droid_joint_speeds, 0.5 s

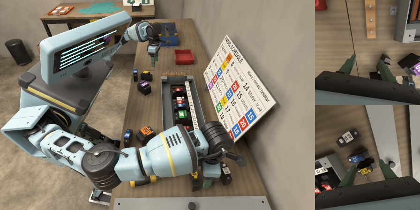R joints 137 28 -96 51 99 -97 20, 673 -291 955, 2 1 -100, 4 -100 -1, 65. L joints 145 85 -90 117 102 -109 25, 389 446 959, 0 -1 -100, -16 -99 1, 65. Torso joints 309. Base. Camera 564 -608 1565, -11 72 -68, 99 13 -2

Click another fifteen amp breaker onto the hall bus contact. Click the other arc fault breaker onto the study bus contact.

[0.00, 0.00, 0.00, 0.01, 0.00, 0.00, 0.01, 0.41, -0.01, 0.02, 0.00, 0.00, 0.00, 0.00, 0.02, 0.41, 0.000, 0.000, 0.000, 0.000]
